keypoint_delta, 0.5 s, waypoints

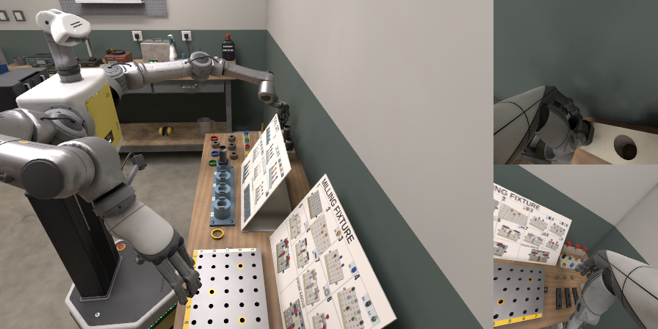R -143 441 323, 0 100 0, 86 0 -51, 104, tips 9 -10 133, 25 112 135, 7 113 135, -11 113 131. L 194 645 1409, 5 100 6, -69 8 -72, 21, tips 16 -32 134, 27 -69 135, 5 -69 135, -11 -64 131. Base. Camera 735, 0 55 84, 100 0 0

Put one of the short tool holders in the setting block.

R500500501 L497439495510499512489501490t503466486i496522492m500511496r500500500 B500500500
